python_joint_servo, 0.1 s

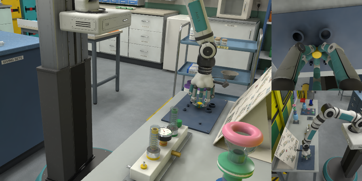R joints -7 62 95 0 24 163, 583 68 18, 0 0 -100, -91 -42 1, 19, tips 0 -17 146, 17 -5 146, 10 14 147, -10 15 146, -16 -5 146. Torso joints 814. Base. Camera 720 -1065 515, -35 86 -38, 92 39 4
arm.servo_j([-0.129, 1.078, 1.653, -0.005, 0.413, 2.837])
arm.gripper.move(0.019)
arm.move_thumb(0.000, -0.017, 0.146)
arm.move_index(0.017, -0.005, 0.146)
arm.move_middle(0.010, 0.014, 0.147)
arm.move_ring(-0.010, 0.015, 0.146)
arm.move_little(-0.016, -0.005, 0.146)
torso.move(0.814)
base.move(0.000, 0.000, 0.000)

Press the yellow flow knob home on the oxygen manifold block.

arm.gripper.move(0.004)
arm.move_thumb(0.000, 0.006, 0.131)
arm.move_index(-0.014, 0.005, 0.122)
arm.move_middle(-0.009, -0.014, 0.122)
arm.move_ring(0.008, -0.011, 0.123)
arm.move_little(0.013, 0.005, 0.124)
